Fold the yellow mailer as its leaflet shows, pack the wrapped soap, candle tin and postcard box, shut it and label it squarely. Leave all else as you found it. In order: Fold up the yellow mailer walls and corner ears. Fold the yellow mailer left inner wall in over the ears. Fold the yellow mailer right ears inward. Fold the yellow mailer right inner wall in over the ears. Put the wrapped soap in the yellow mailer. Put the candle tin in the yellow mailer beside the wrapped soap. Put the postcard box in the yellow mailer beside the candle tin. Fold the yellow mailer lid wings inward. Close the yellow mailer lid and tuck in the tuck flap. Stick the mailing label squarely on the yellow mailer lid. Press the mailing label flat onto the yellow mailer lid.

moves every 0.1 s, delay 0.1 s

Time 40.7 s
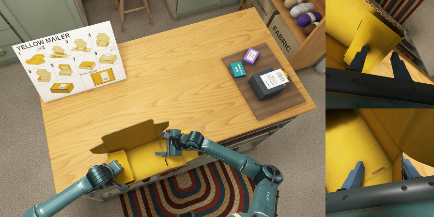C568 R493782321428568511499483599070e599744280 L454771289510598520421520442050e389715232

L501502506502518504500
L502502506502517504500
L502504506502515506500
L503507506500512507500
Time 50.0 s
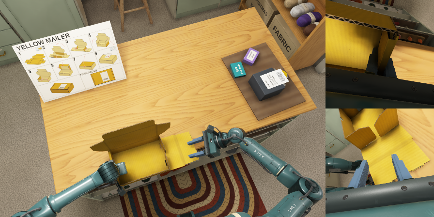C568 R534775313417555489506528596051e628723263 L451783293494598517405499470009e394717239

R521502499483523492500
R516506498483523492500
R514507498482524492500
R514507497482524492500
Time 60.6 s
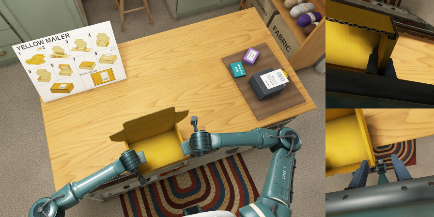C568 R533753313497598517593497535050e609713309 L473775303493598517406499466009e416715250

B503468511
B503466512
B504464513
B504463513
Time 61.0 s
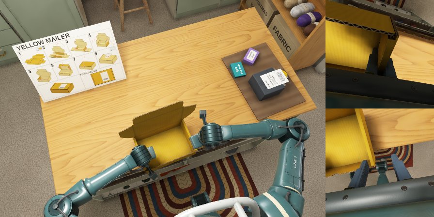C568 R543753320496598517592497539050e619713318 L483775308492598517407499462009e428715253

B504463513
B504462513
B504461514
B504461514
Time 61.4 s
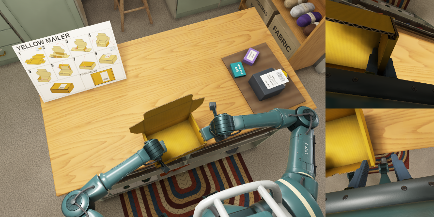C568 R553753329496598517590497543050e629713330 L493776314491598517409499459009e441715256

B504461514
B504461514
B504462513
B503463513
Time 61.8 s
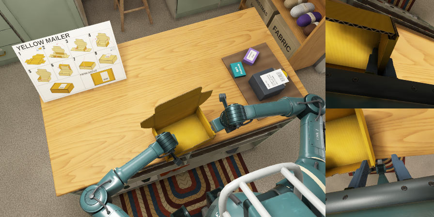C568 R563753337495598517589497546050e639713342 L504776320491598516411499455009e454715260

B503464513
B504465513
B504466512
B503469511
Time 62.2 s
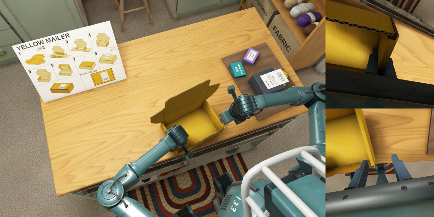C568 R571753345494598516587497549050e648713353 L513775325490598516412499452009e466715264

B502471510
B502473509
B503475509
B503477508
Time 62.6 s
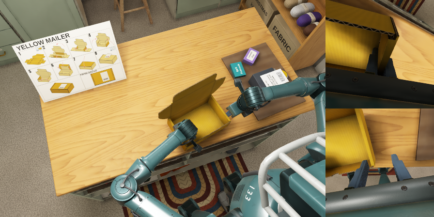C568 R579753352494598516585497552050e654713362 L521775331489598516414499449009e475715268

B502480507
B501484506
B501486505
B501489504
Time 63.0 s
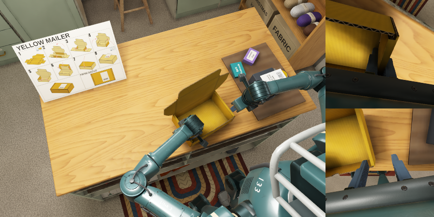C568 R582753356494598516584497554050e658713368 L525775334489598515415499447009e481715270

B501492503
B500496501
hold
hold
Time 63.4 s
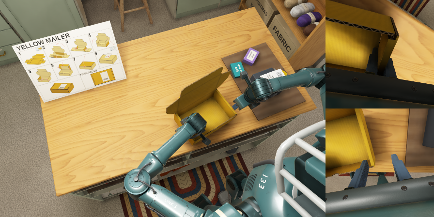C568 R584753358493598516584497554050e659713369 L527776335489598515415499447009e483715271

hold
hold
L500508500
L500516500
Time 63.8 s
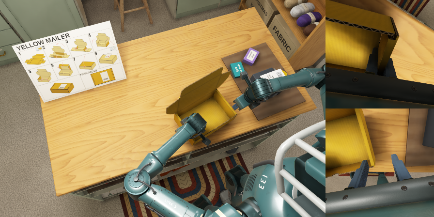C568 R584753358493598516584497554050e659713369 L527777335489598515415499447009e483715271

L501518500
L500514500
L500508499
hold
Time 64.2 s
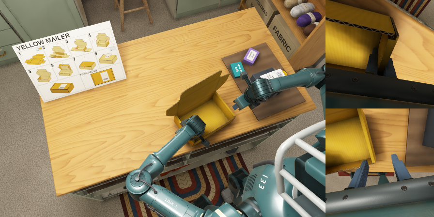C568 R584753358493598516584497554050e659713369 L527783335490598516415500447009e483718271

hold
R505503513500498501540 L500500500500500501521
R510505526500495502540 L500497500
R513506531501495502540 L500480499499499501500
